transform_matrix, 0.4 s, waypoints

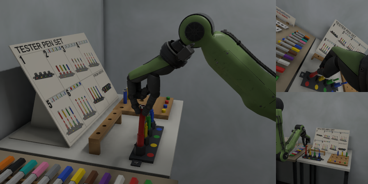R 443 -163 980, 3 0 -100, 100 -3 3, 0, tips 18 37 124, 16 56 126, 7 45 72, -10 41 64. Camera 269 366 1208, 31 -90 -31, -94 -34 3
matrix: 0.034 0.999 0.030 0.443 0.999 -0.034 -0.004 -0.163 -0.003 0.030 -1.000 0.980; gripper: 0.000; thumb: 0.018 0.037 0.124; index: 0.016 0.056 0.126; middle: 0.007 0.045 0.072; ring: -0.010 0.041 0.064

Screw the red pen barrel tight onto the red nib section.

matrix: 0.034 0.999 0.030 0.442 0.999 -0.034 -0.004 -0.166 -0.003 0.030 -1.000 0.981; gripper: 0.010; thumb: 0.017 0.028 0.125; index: 0.015 0.063 0.126; middle: 0.007 0.045 0.071
